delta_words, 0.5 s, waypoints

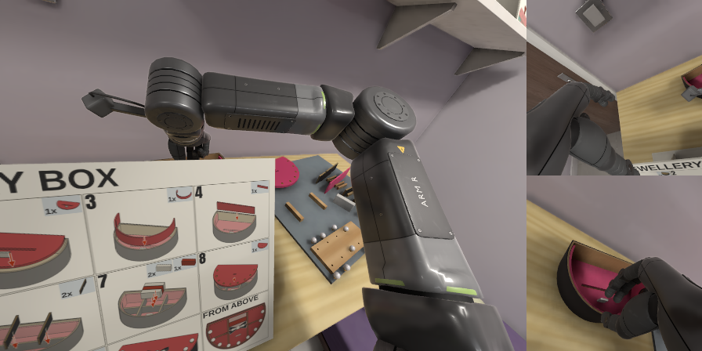R -137 274 347, 0 100 0, -20 0 98, 19, tips 14 30 125, 24 64 125, 7 64 126, -10 40 66, -21 39 60. L -282 -17 138, 0 100 0, 60 0 -80, 96, tips 15 12 123, 23 -106 124, 6 -106 125, -10 -40 67, -21 -39 60. Base. Head -38 22. Camera 388, 12 59 80, 98 -20 0

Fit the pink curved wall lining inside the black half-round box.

R right 1 down 28 near 15 tipaway 0 open 2t501500500i500502500m500501500r500500500l501500500 L right 0 tipaway 0t500500500i499500500m500500500r500500500l500500500 B500500500
